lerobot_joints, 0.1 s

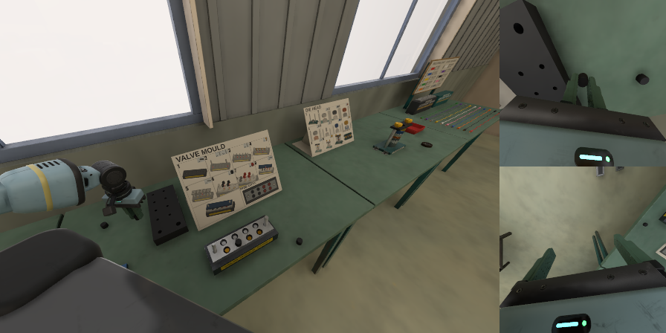R joints 140 75 -92 114 -67 115 -135, 344 -391 402, 0 0 -100, 0 100 0, 110. L joints 62 88 -69 96 86 -68 29, 353 571 59, 0 0 -100, -34 94 0, 18. Torso joints 484. Base. Head 20 38. Camera 138 30 599, 74 27 -61, 34 -94 0
{"right_j1.pos": 140.1, "right_j2.pos": 74.6, "right_j3.pos": -91.5, "right_j4.pos": 114.3, "right_j5.pos": -67.3, "right_j6.pos": 114.5, "right_j7.pos": -135.4, "right_grip.pos": 100, "left_j1.pos": 61.9, "left_j2.pos": 87.7, "left_j3.pos": -68.8, "left_j4.pos": 95.8, "left_j5.pos": 85.7, "left_j6.pos": -68.3, "left_j7.pos": 28.5, "left_grip.pos": 16, "t1.pos": 483.8, "forward.pos": 0.0, "left.pos": 0.0, "turn_left.pos": 0.0, "pan.pos": 20.1, "tilt.pos": 37.9}

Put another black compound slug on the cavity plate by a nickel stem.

{"right_j1.pos": 140.0, "right_j2.pos": 74.5, "right_j3.pos": -91.5, "right_j4.pos": 114.2, "right_j5.pos": -67.3, "right_j6.pos": 114.5, "right_j7.pos": -135.4, "right_grip.pos": 100, "left_j1.pos": 62.4, "left_j2.pos": 88.4, "left_j3.pos": -67.1, "left_j4.pos": 106.1, "left_j5.pos": 83.0, "left_j6.pos": -71.3, "left_j7.pos": 39.8, "left_grip.pos": 0, "t1.pos": 483.8, "forward.pos": 0.0, "left.pos": 0.0, "turn_left.pos": 0.0, "pan.pos": 20.1, "tilt.pos": 38.0}
